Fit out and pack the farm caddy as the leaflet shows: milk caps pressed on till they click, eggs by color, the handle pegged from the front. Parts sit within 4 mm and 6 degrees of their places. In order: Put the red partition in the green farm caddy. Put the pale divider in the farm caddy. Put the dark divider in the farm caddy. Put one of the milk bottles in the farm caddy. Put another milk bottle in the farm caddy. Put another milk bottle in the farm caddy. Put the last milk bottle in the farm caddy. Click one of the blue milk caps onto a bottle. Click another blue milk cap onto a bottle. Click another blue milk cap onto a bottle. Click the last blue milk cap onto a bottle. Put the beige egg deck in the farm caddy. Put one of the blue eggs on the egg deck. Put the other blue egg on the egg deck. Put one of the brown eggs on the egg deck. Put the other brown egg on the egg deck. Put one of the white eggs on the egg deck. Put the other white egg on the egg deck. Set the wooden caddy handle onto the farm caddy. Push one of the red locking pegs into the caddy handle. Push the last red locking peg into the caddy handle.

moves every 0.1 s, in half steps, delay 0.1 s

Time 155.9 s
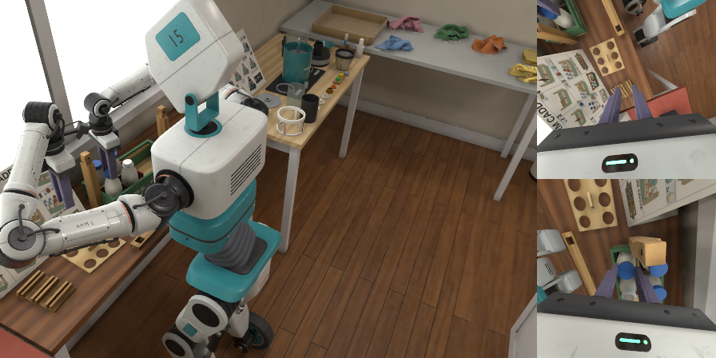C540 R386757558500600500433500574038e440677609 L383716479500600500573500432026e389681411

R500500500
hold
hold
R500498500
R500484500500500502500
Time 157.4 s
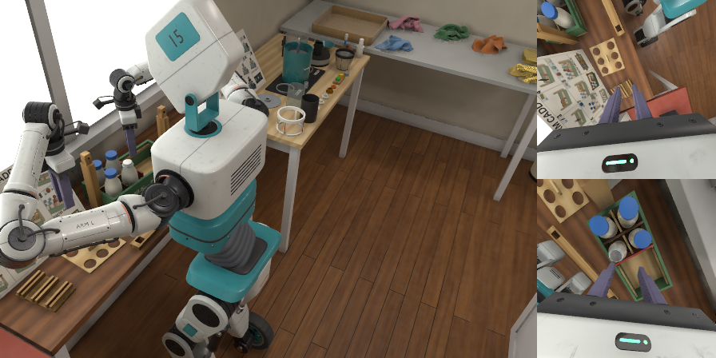C540 R401749585499600500468499595053e460672627 L383716479500600500573500432026e389681411

R541532573500532498500e556512535
R531526554500524498500
R519518535500514498500
R511510517500508498500
hold
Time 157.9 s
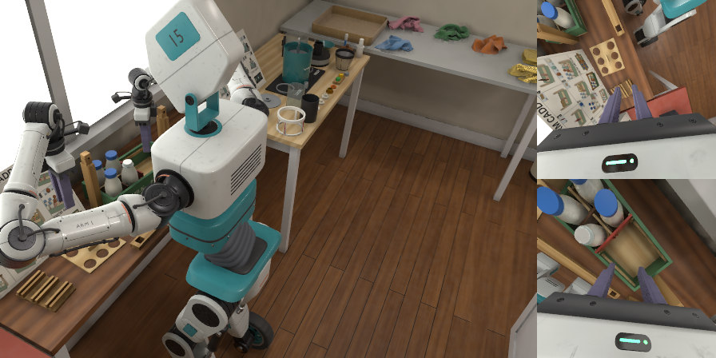C540 R409756600500600500490500600053e474676636 L383716479500600500573500432026e389681411

hold
hold
B496500500
B483500500
B469500500
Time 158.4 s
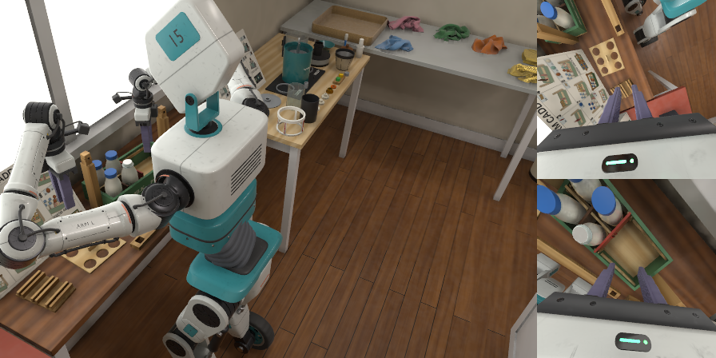C540 R411757599500600500491500600053e476676635 L385717478500600500573500432026e391681409

B461500500
B464500500
B477500500
hold
hold
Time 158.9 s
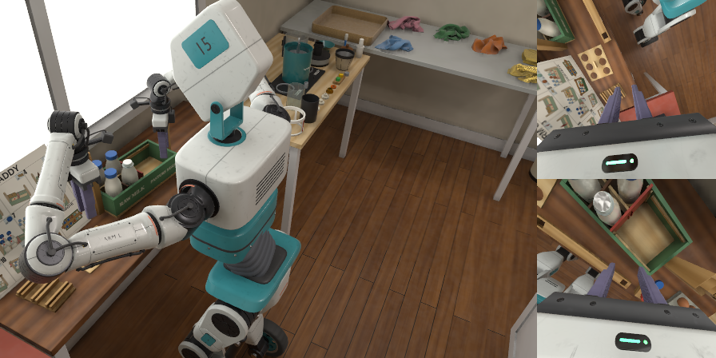C540 R426756591500600501491499600053e490676628 L400716470499600500573501432026e405681403

hold
hold
hold
hold
hold
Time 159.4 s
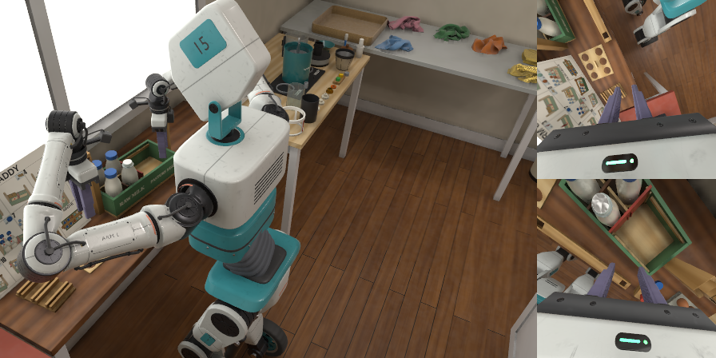C540 R425756592500600500491500600053e489676628 L399716471500600500573500432026e404681403

R509506514500508500500
R518512531500520500500
R531522556500534500500
R544530577500548500500
R552536589500556500500
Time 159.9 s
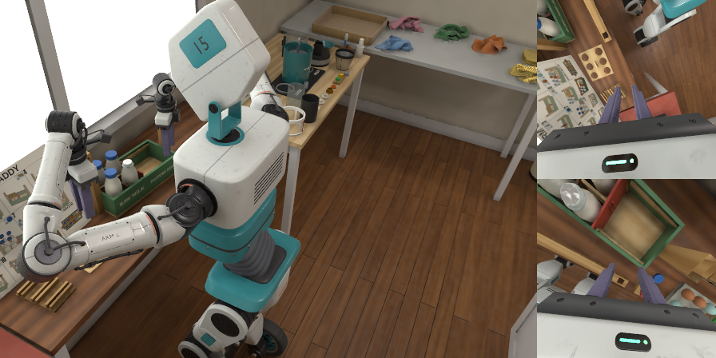C540 R431761604500600500516500599053e499679632 L398717471500600500573500432026e404681403

R553540594500558500500
R551548591500558500500e569526513
R551556585500554500500e556526508
R543564573500546500500e544528506
R536568561502538500500
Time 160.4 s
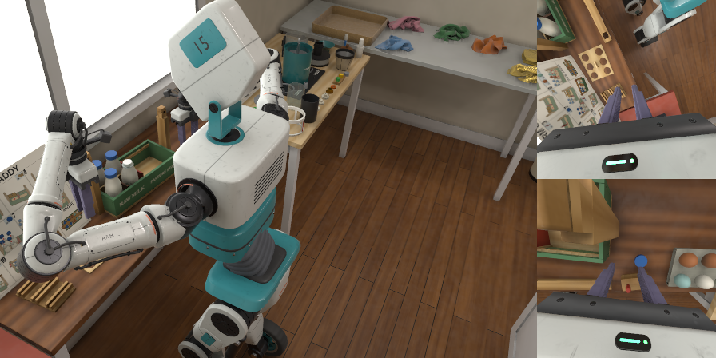C540 R445775627500600499564501577053e517687636 L399716471500600500573500432026e404681403

R523552542502524498500
R511534523500514500500
R504518511
hold
hold
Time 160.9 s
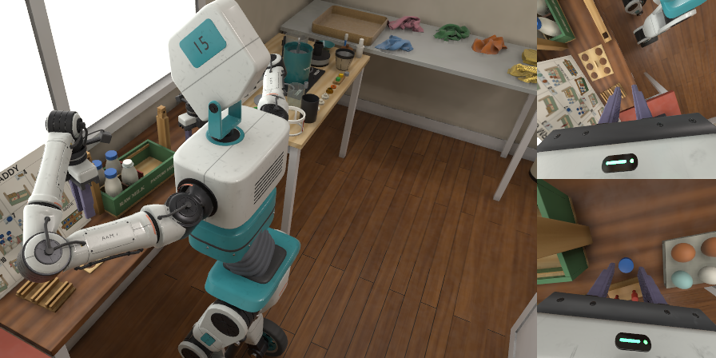C540 R449784634500600499573501568053e519691636 L399716471500600500573500432026e404681403

hold
hold
R498510498
R499524496502500498500
R500534498e489520502
R500538500500500500500
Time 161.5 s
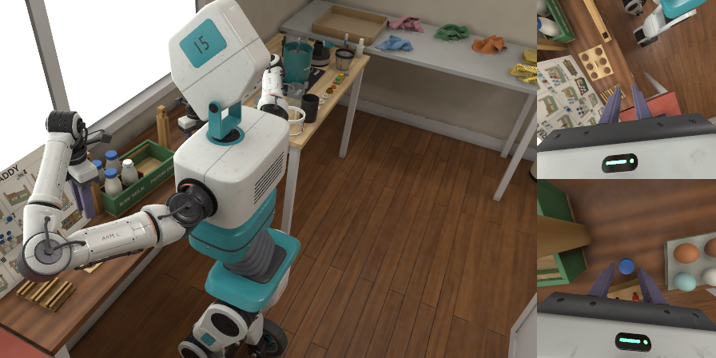C540 R448787633500600501573499568053e518691636 L399716471500600500573500432026e404681403

R500530500
R498518500
R500508500
hold
hold
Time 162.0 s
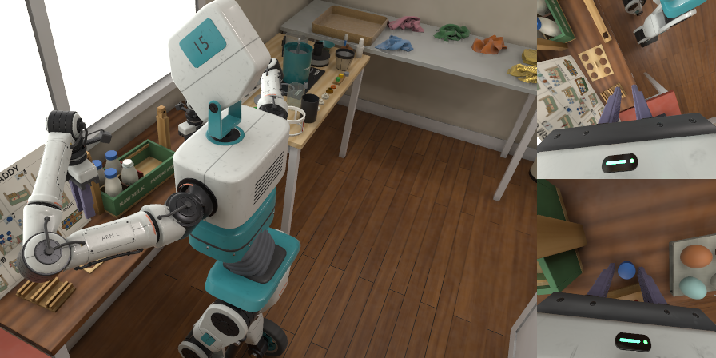C540 R449793633500600500573500568053e517695637 L399716471500600500573500432026e404681403

R500500500500500500460
R500500500500500500460
R500500500500500500460
R500500500500500500460
R500500500500500500490
R500500500500500500490
R500500500500500500490
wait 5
R498482498
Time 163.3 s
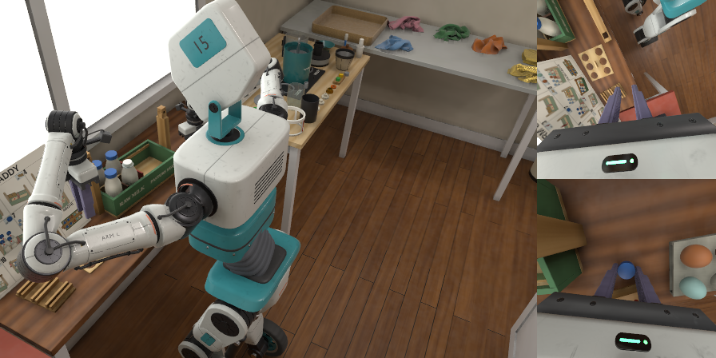C540 R449793633500600500573500568039e517695637 L399716471500600500573500432026e404681403

R495460495500496500500
R487434483500488500500
R474416470500482500500
R459410452500472498500
R446416439500462498500e448458493
